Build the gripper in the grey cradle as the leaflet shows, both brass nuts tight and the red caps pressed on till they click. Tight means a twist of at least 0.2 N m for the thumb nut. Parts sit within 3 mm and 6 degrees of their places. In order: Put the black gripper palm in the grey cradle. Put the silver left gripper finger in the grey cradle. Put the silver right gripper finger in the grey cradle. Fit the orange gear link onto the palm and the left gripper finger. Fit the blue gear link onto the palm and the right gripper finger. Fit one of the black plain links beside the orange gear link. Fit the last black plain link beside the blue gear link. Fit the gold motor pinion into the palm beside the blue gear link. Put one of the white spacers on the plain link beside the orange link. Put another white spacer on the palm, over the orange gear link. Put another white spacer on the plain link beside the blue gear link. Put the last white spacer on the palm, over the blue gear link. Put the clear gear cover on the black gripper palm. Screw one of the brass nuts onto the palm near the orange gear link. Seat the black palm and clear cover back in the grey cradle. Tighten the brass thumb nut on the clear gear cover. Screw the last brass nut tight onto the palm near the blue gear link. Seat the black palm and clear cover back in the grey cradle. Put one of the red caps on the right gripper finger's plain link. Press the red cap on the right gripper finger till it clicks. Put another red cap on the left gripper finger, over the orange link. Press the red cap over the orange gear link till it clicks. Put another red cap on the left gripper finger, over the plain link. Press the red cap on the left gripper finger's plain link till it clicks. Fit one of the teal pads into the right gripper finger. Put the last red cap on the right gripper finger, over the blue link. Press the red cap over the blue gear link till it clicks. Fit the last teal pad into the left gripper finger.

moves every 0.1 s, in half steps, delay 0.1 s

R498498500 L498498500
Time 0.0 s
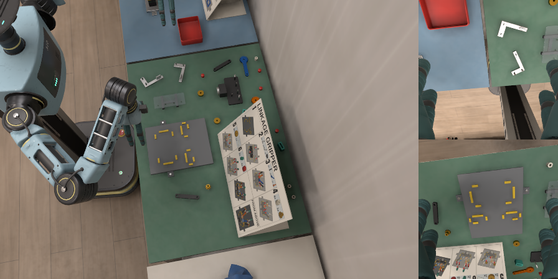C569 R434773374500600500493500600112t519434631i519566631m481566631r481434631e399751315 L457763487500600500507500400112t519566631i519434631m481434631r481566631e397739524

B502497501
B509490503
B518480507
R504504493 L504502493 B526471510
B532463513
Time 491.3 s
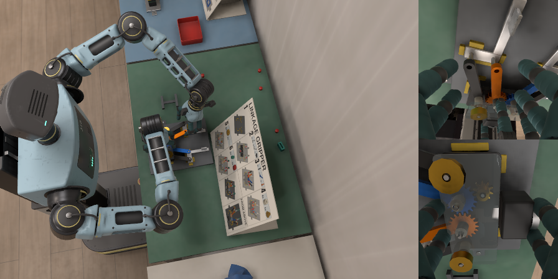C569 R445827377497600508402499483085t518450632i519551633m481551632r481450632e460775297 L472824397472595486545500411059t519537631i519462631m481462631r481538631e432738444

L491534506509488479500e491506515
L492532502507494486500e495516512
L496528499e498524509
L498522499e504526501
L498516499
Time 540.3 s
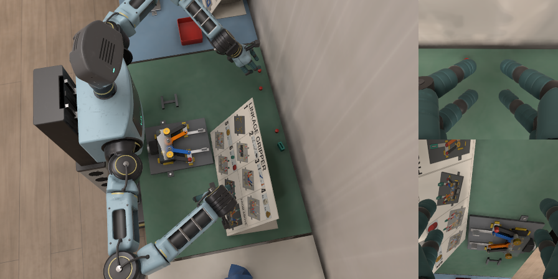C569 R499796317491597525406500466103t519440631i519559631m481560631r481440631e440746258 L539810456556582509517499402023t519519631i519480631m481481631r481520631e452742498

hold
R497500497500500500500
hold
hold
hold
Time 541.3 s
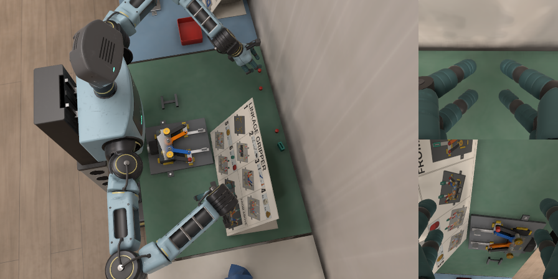C569 R499796317491596525406500466103t519440631i519559631m481560631r481440631e441746259 L539809456556582510517500402023t519519631i519480631m481481631r481520631e453742499

R498504500 L498504500
R496518501e502518500 L496518501e502520500
R496536501e502532500 L496536501e502534500
R498548500e502542500 L498548500e502544500
R498550500e502542501 L498550500e501546498
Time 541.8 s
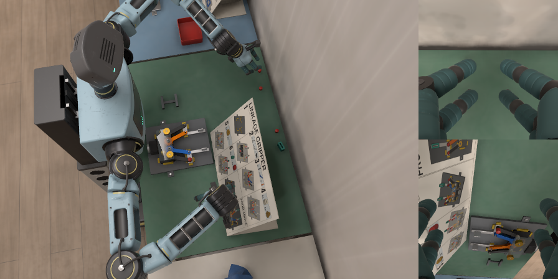C569 R499798317491596525406500466103t519440631i519559631m481560631r481440631e441748259 L539812456556582510517500402023t519519631i519480631m481481631r481520631e453745499

R498544500e502548501 L498546500e500548500
R498532500e502546501 L498532500e498540500
hold
hold
hold
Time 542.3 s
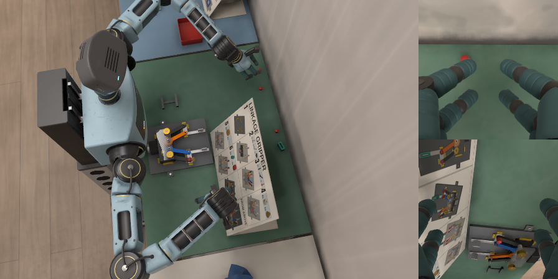C569 R499806317491597525406500466103t519440631i519559631m481560631r481440631e441756259 L539820456556582510517500401023t519519631i519480631m481481631r481520631e453753499

hold
hold
L508504492
L522508482
L545516464
L560522452
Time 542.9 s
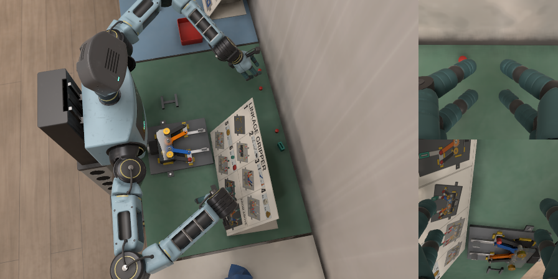C569 R499807317491597525406500466103t519440631i519559631m481560631r481440631e441757259 L541821455556582510517500402023t519519631i519480631m481481631r481520631e454753498

L560524450
L548520460
L529512474
hold
hold
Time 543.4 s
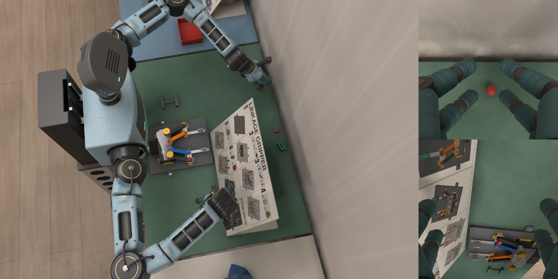C569 R499807317491596525406500466103t519440631i519559631m481560631r481440631e441757259 L551825447556582510517500402023t519519631i519480631m481481631r481520631e464756489

hold
hold
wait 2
L497498503502498500500
L497498505
hold
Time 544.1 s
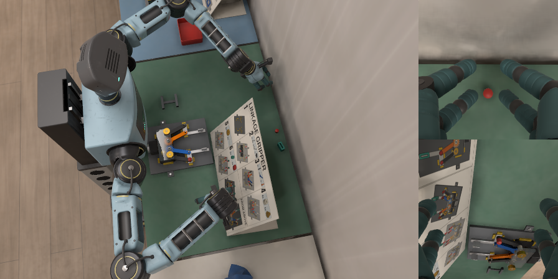C569 R499807317491596525406500466103t519440631i519559631m481560631r481440631e441757259 L552825446556582510518500402023t519519631i519480631m481481631r481520631e465756488

L499500502500500500500
hold
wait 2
L496508501
L496518501
L498532500
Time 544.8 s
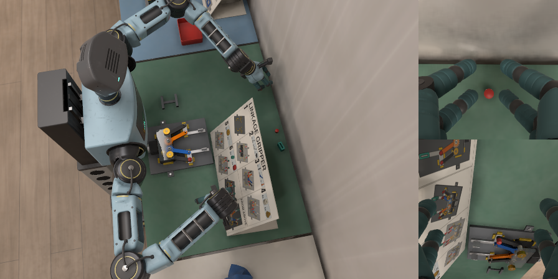C569 R499807317491596525406500466103t519440631i519559631m481560631r481440631e441757259 L552825447556582510518500402023t519519631i519480631m481481631r481520631e465756488

L498540500
L498542500
L498540499
L498532500
L496526501
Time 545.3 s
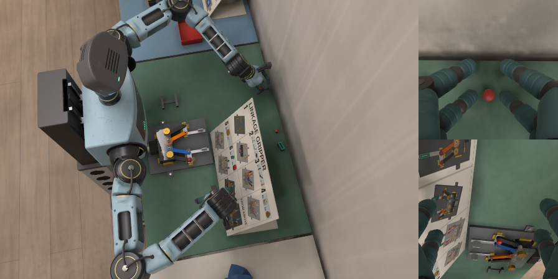C569 R499807317491596525406500466103t519440631i519559631m481560631r481440631e441757259 L552833447556582511518500402023t519519631i519480631m481481631r481520631e466760487

L498518500
L498514500
hold
hold
hold
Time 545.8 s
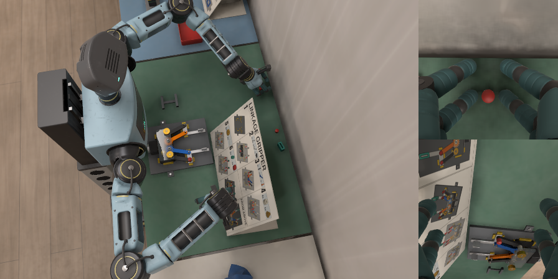C569 R499807317491596525406500466103t519440631i519559631m481560631r481440631e441757259 L552837446556582510518500402023t519519631i519480631m481481631r481520631e467762486

L497502503t500494500i500505500m500504500r500496500
L497504503
Lt500494500i500505500m500504500r500495500
Lt500496500i500505500m500504500r500495500
L497504503500500500500i500504500m500504500r500495500
Lm500504500r500495500
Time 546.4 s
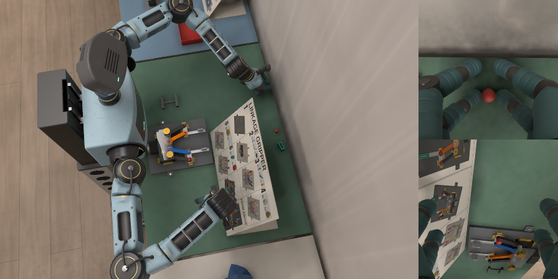C569 R499807317491596525406500466103t519440631i519559631m481560631r481440631e441757259 L552837446557582510518500402009t519512631i519487631m481486631r481517631e467762486

Lt500499500m500501500r500499500
Lt500498499i500502499m500501499r500497499
Lt500500499i500501500m500502500r500495500
Lm500503500
L499502504t500501500r500494499
L499494504r500492499
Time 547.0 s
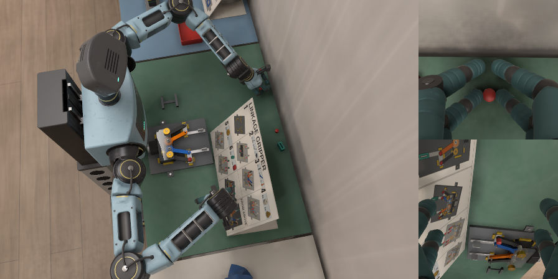C569 R499807317491596525406500466103t519440631i519559631m481560631r481440631e442757259 L552837446557582510518499402005t519511630i519489631m481487631r481516632e466762486

L495480503500504500500m500504500r500491499
L482454494500516500500m500504499r500491498
L462432480500532500500e471456532
L433432461500556500500m500506498r500492497
L406446443500576500500m500507498
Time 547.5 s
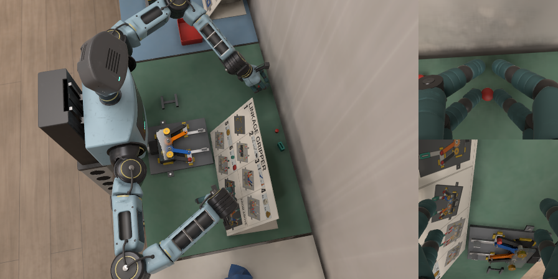C569 R499807317491596525406500466103t519440631i519559631m481560631r481440631e441757259 L550831445557582506511500401006t519511631i519489631m481486633r481513632e464759489

L381466426500592500500m500508497
L366482415500600500500r500492497
L356492409498604500500m500509496r500491496
L354496406498606500500m500509496e456490529
L351498403498608500500m500510496e471490517
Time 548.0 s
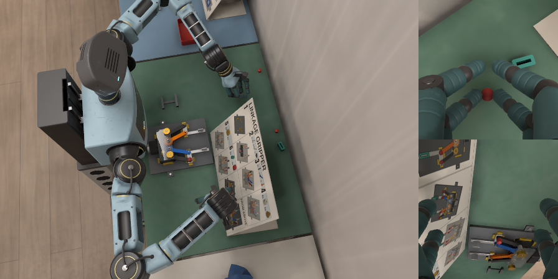C569 R499807317491596525406500466103t519440631i519559631m481560631r481440631e441756259 L525824429549582471448501415006t519511631i519489631m481486632r481513632e452754500

L351498403498608500500r500491496
L353500402499608502500m500511496r500490495
L353498402497606503500
L352498400497608503500m500512495
L353498402497606503500
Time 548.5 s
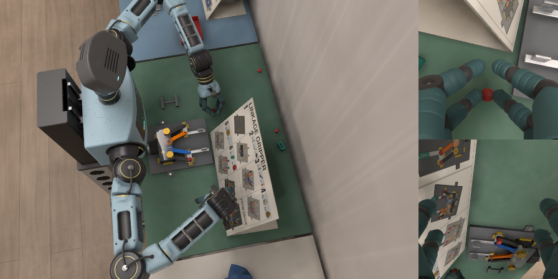C569 R499807317491596525406500466103t519440631i519559631m481560631r481440631e442756259 L499824411521582448407501463005t519511631i519489631m481486632r481513631e449753501

L365498410496604501500m500513495r500489495e560516452
L379498418498598500500e568514442
L407502438498580500500m500513495r500488495e560514444
L434506456499560502500
L461506475499536502500m500514495
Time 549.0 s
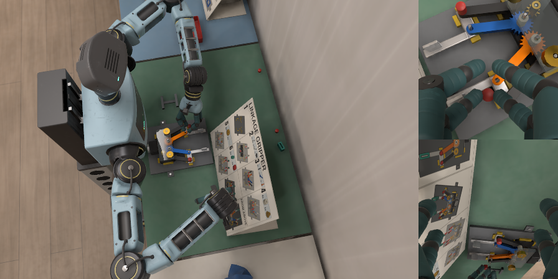C569 R499807317491596525406500466103t519440631i519559631m481560631r481440631e442756259 L472825393481582447406500533006t519511631i519489631m481487632r481513631e460756493

L479504489r500487496
Lr500487495
Lm500514494r500486495
Lm500514494
Lm500515494r500485494
L498500500498500500500
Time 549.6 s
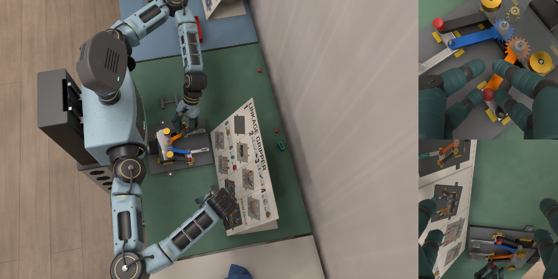C569 R499807317491596525406500466103t519440631i519559631m481560631r481440631e442756259 L468825391474582449410499544006t519511631i519489631m481487632r481513632e464757490

L499504502496500501500r500484494
L500508502494500501500
L500508502m500515493
L499508502m500516493r500483493
L498508500
